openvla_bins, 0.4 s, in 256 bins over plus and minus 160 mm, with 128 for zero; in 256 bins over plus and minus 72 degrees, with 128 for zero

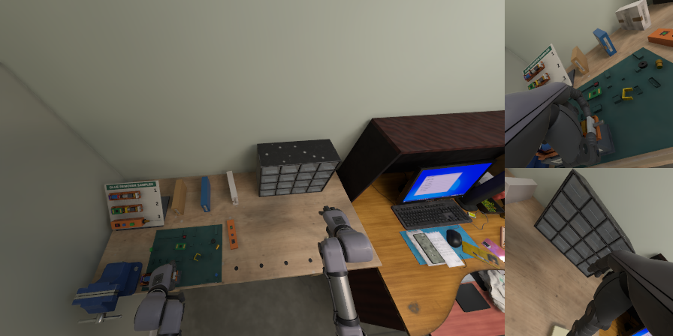R 309 240 696, 21 52 83, -7 -84 54, 96, tips 15 -12 123, 26 105 124, 5 106 125, -16 106 122, -40 102 103. L -340 465 726, -6 57 82, 32 79 -52, 15, tips 15 -25 108, 23 -65 110, 5 -45 62, -12 -43 56, -28 -40 51. Base. Camera 1804, 0 -62 -79

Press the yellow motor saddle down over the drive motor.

128 128 128 128 128 128 255 128 128 128 128 128 128 128 128 128 128 128 128 128 128 128 147 105 136 126 148 133 66 128 132 128 129 121 128 128 129 133 128 129 132 128 129 131 128 128 128
